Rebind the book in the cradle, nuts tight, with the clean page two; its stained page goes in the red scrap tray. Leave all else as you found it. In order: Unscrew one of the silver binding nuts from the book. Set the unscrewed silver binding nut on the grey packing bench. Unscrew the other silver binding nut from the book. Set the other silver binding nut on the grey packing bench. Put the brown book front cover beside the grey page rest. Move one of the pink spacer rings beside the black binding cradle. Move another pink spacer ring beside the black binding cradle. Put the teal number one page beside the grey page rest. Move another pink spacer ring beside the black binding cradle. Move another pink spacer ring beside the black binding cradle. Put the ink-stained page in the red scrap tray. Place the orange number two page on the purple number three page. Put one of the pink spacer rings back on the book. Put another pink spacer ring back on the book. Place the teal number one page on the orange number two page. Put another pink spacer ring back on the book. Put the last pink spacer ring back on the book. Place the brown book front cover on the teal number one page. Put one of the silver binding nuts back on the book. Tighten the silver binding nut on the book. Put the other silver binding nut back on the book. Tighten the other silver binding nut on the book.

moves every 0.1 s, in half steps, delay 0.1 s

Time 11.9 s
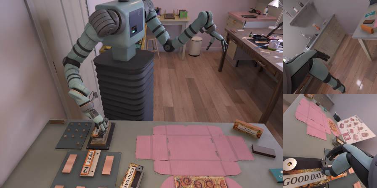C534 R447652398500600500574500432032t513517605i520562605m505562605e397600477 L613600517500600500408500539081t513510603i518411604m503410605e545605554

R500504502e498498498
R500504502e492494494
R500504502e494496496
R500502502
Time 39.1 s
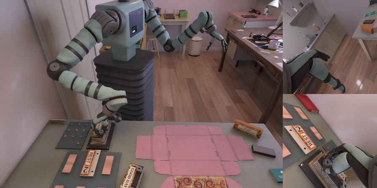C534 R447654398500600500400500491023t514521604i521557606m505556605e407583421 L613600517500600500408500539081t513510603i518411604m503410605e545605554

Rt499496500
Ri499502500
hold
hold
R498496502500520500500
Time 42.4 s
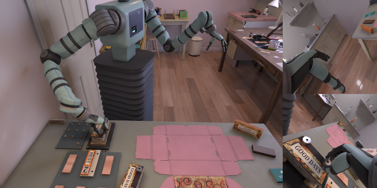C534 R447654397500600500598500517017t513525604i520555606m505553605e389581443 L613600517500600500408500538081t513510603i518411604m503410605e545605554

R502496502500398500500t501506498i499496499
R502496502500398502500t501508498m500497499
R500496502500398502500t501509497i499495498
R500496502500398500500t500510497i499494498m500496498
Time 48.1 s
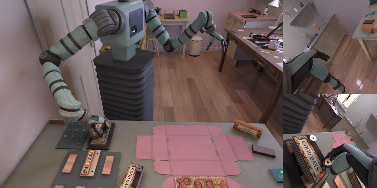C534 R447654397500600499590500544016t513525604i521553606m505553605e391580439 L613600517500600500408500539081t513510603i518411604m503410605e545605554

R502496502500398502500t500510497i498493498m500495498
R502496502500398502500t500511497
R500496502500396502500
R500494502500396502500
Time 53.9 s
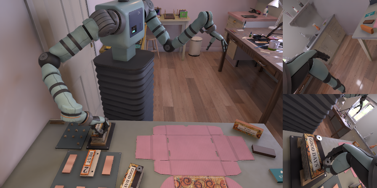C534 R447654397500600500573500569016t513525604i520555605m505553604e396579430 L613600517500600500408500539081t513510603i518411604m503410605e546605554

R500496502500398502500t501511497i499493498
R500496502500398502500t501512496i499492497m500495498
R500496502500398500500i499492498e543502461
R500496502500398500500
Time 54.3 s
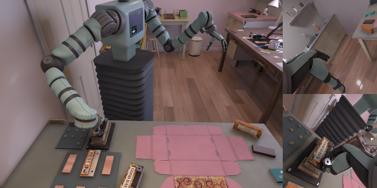C534 R447654397500600500504500600015t513526604i520554605m505552605e405578419 L613600517500600500408500538081t513510603i518411604m503410605e546605555

R500496504500398502500
R500496504498398502500
R500496504498400500500e514508494
R500496504500400500500
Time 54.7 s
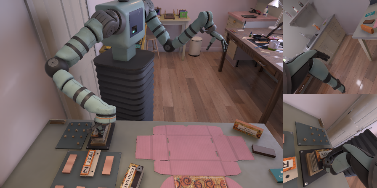C534 R447654397500600500432500573015t513526604i520554606m505552605e410578415 L613600517500600500408500538081t513510603i518411604m503410605e545605555

R498496504500400500500
R498498502500404500500e486520522
R500496502500424500500
R500496504498448500500t500509498i500494498m500497499
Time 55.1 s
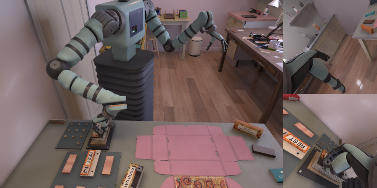C534 R447654398500600501400500509015t513526604i520554606m505552604e408581418 L613600517500600500408500538081t513510603i518411604m503410605e545605554

R498496504498472500500t500503500i500498500m500499500
Rt500499500i500501500m500501500
Ri499502500m500501500
Rt500499500i499502500m500502500
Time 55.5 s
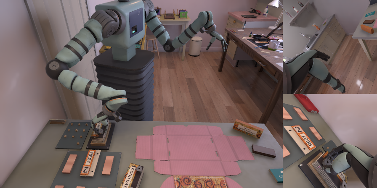C534 R447654398500600500400500491018t513524604i520556606m505554605e407582420 L613600517500600500408500539081t513510603i518411604m503410605e546605554

R500498502t500498500i500503500m500503500
Rt500494500i500506500m500507500
Rt500494500
Rm500505500
hold
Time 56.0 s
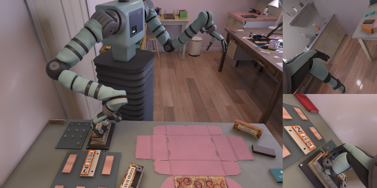C534 R447654398500600500400500491029t512519604i520561606m505560605e407582420 L613600517500600500408500539081t513510603i518411604m503410605e546605554

hold
hold
hold
R500496502500520500500e506500496
R500494500500544500500
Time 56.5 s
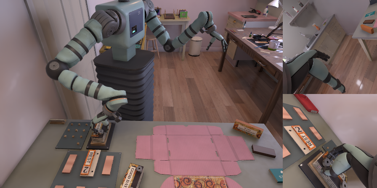C534 R447654398500600500400500497032t512517604i520562606m505561605e407582419 L613600517500600500408500538081t513510603i518411604m503410605e545605554

R500494500500572498500
R498496502502594498500
R500494500502604500500e508486484
R500494502500606500500
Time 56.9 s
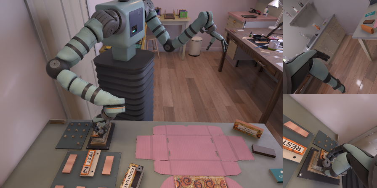C534 R447653397500600500419500559032t512517604i520562606m505561605e410578415 L613600517500600500408500539081t513510603i518411604m503410605e545605555

R500494502500606500500
R498494502500606500500e480496514
R498496502500606500500
R498496502500604500500
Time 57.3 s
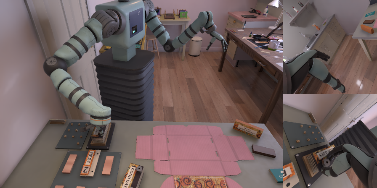C534 R447653397500600500488500599032t512517604i520562606m505561605e406577418 L613600517500600500408500539081t513510603i518411604m503410605e545605554

R498498502500604500500
R498498502500600500500t500502500i500497499m500498500e455512555
R498496504500580500500t501504500m500499500
R498498504498554500500t500502500i500497500m500499500
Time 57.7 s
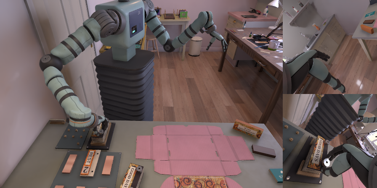C534 R447653397499600501557500582029t513519604i520560605m505560605e397578428 L613600517500600500408500538081t513510603i518411604m503410605e546605555

R498502502498528498500t500504500i500493500m500494500
R500502502t500504500i500491500m500491500
R500502502500500500500i500495500m500496500
R500500502500496500500t500504500i500501500m500495500
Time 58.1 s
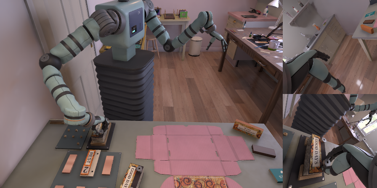C534 R447654397500600501567500574019t513523604i520554606m505554605e396579431 L613600517500600500408500538081t513510603i518411604m503410605e545605555

R500498502500478500500t500504500m500501500
R500496502500456500500t500501500i500497500m500499500
R500498502500428500500t500506498i500494499m500497499
R502498502498406500500
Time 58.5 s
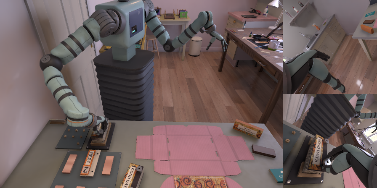C534 R447654397500600501540499592017t513524604i520555606m505554605e400579425 L613600517500600500408500538081t513510603i518411604m503410605e545605554

R502496502498396500500t500507498m500496498
R500496502500394500500t500508497i499494498m500496498
R500496502500392500500t501510497
R500494502500392500500t501511497i499493498m500496498e526504480
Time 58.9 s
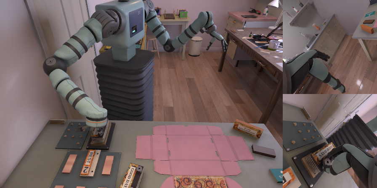C534 R447654397501600500462500592016t513525604i520553605m505553605e408578416 L613600517500600500408500539081t513510603i518411604m503410605e545605555

R500494502500394500500m500495498
R500496504498394500500
R498496504498394500500i498493498e496514512
R498496504500398500500
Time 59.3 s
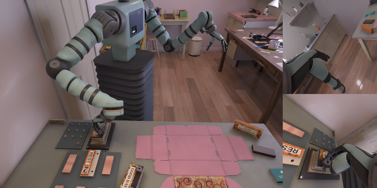C534 R447654397500600500407500536015t513525604i521553605m505553604e410580416 L613600517500600500408500539081t513510603i518411604m503410605e545605554

R500496504500420500500
R500496502498446500500e484516524
R498496502498472500500
R500494502500490500500
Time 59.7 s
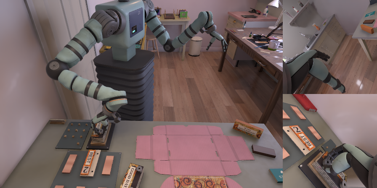C534 R447653397500600500400500491015t513525604i520553605m505552604e407582420 L613600517500600500408500538081t513510603i518411604m503410605e545605554

R500494504
hold
hold
hold
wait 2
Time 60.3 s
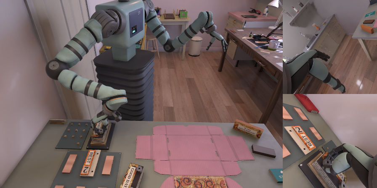C534 R447653398500600501400500491015t513525604i520553605m505552604e407582420 L613600517500600500408500538081t513510603i518411604m503410605e545605554

R498496502
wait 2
R502484502498506500500
R508474502498518500500
R524480502500542500500
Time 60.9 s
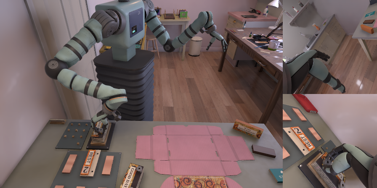C534 R448650398500600500400500497015t513525604i520553605m505552604e407579418 L613600517500600500408500538081t513510603i518411604m503410605e545605554

R540490501500566500500
R548494499500582500500e551494463
R548496499500590500500e542502475
R544496499500592498500
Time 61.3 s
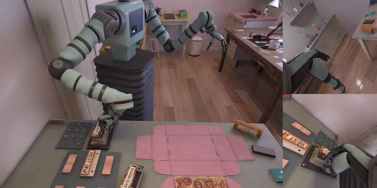C534 R458650397499600500415500553015t513525604i520553605m505552604e417577410 L613600517500600500408500539081t513510603i518411604m503410605e545605554

R540496501500592498500
R538496501500592498500
R538500501500592498500
R540504501500592498500e494522514
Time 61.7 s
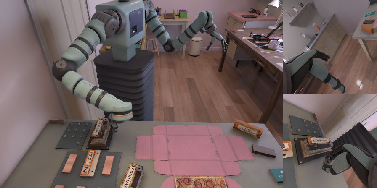C534 R467650397500600500470500595015t513525604i520553605m505552604e420578408 L613600517500600500408500539081t513510603i518411604m503410605e545605554

R540510501500592500500t500511497m500496499
R538520501500592500500
R538532501500590498500
R530554503498584498500
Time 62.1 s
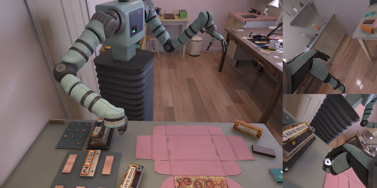C534 R476655396499600501538499592015t513525604i520553605m505553605e417584414 L613600517500600500408500538081t513510603i518411604m503410605e545605555

R520570502498574498500
R508566502498544498500
R500552504498514500500
R498530504
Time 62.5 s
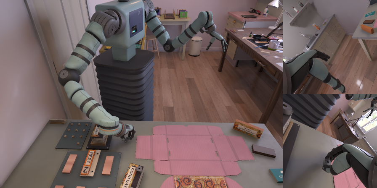C534 R479669396500600501568499573015t512525604i520553605m505553605e418594421 L613600517500600500408500538081t513510603i518411604m503410605e545605554

R500512502t501508498i499494498m500497499
Rt500503500i500498500m500499500
Rt500499500i500501500m500501500
Rt500499500i500502500
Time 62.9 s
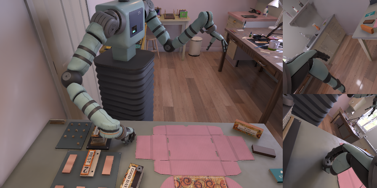C534 R479671396500600501568500573017t512524604i521554606m505553605e418595421 L613600517500600500408500539081t513510603i518411604m503410605e545605554

Rt500498500i500502500m500502500
Rt500498500i500502500m500503500
Rt500495500i500506500m500507500
Rt500494500i500507500m500508500
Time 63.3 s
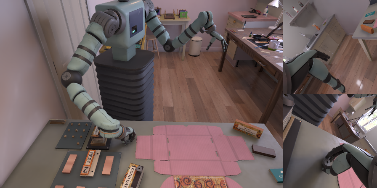C534 R479671396500600500568500573023t512521604i521557606m505557605e418595421 L613600517500600500408500539081t513510603i518411604m503410605e545605554

hold
Rt501496500
hold
hold
hold
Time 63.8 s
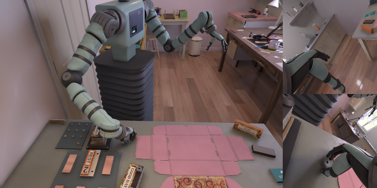C534 R479671396500600500568500573035t513516604i521563606m505563605e418595421 L613600517500600500408500538081t513510603i518411604m503410605e545605554

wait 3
R498484502
R498466502498502500500i499499500
R496444504498506498500t500505500i499497500m500498500
R492428508500514498500t500501500i500499500m500499500
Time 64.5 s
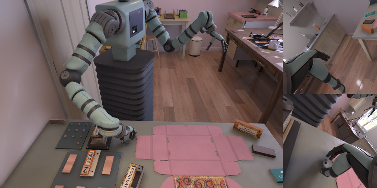C534 R479666396500600499569500572035t513516604i520562606m505563605e414591421 L613600517500600500408500538081t513510603i518411604m503410605e545605554

R476424520500528500500m500499500
R457430533502544500500e417456545
R441448547502558500500
R429470555500568500500
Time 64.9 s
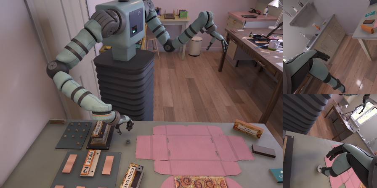C534 R472651401500600500585500552032t513517604i520562606m505562605e397581430 L613600517500600500408500539081t513510603i518411604m503410605e545605555

R425486559500574498500
R425494557500574498500
R429496553500564500500e452486633
R437498547500552500500
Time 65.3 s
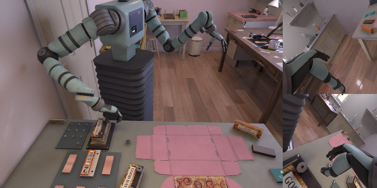C534 R456649413500600500600500501033t513517604i520562606m505562605e382576458 L613600517500600500408500538081t513510603i518411604m503410605e545605555

R455504535500536500500
R476508522500520500500e501508558
R490506510e505514532
hold
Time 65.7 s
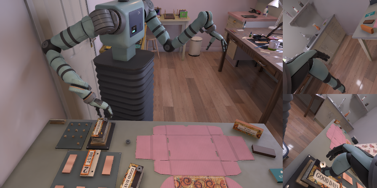C534 R448650420500600499597500478033t513517604i520562606m505562605e381577473 L613600517500600500408500538081t513510603i518411604m503410605e545605554

hold
hold
hold
hold
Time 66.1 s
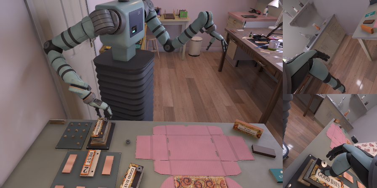C534 R448650420500600500598500478033t513517604i520562606m505562605e381577473 L613600517500600500408500539081t513510603i518411604m503410605e546605554

hold
R502498500
hold
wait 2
R500504502
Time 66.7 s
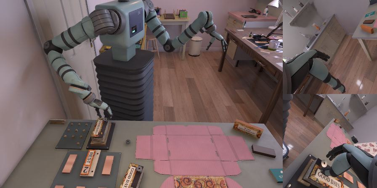C534 R448650419500600500598500478033t513517604i520562606m505562605e381577473 L613600517500600500408500538081t513510603i518411604m503410605e545605554

R500510502
R502512502
R502512502502500500500
R500508502
